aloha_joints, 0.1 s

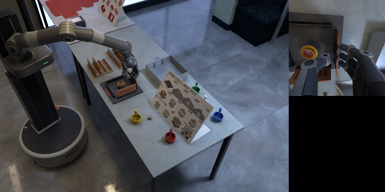R joints -33 66 32 68 -50 57 -21, 517 559 890, 4 12 -99, 28 95 13, 14, tips 0 -20 176, 30 17 178, 0 17 178, -30 17 178. Torso joints 842. Base. Camera 1610 -412 2199, -48 49 -73, 71 70 0
[-0.569, 1.144, 0.552, 1.182, -0.872, 0.992, -0.363, 0.09, 0.000, -0.020, 0.176, 0.030, 0.017, 0.178, 0.000, 0.017, 0.178, -0.030, 0.017, 0.178, 0.842, 0.000, 0.000, 0.000]

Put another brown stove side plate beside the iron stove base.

[-0.569, 1.144, 0.552, 1.182, -0.872, 0.992, -0.363, 0.11, 0.000, -0.021, 0.176, 0.030, 0.018, 0.178, 0.000, 0.019, 0.178, -0.030, 0.019, 0.178, 0.842, 0.000, 0.000, 0.000]
